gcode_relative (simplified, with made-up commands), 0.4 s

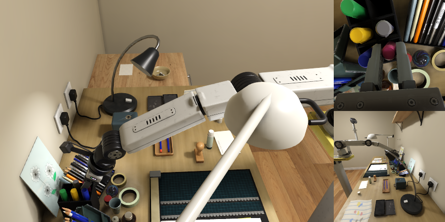R 841 42 139, 51 -7 -86, -14 -99 0, 16. Camera 646 530 789, -5 -78 -63, -100 6 1

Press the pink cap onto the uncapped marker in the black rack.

G91 G1 X5.4 Y-0.7 Z16.8 A0.2 B-0.8 C0.0 S0.0
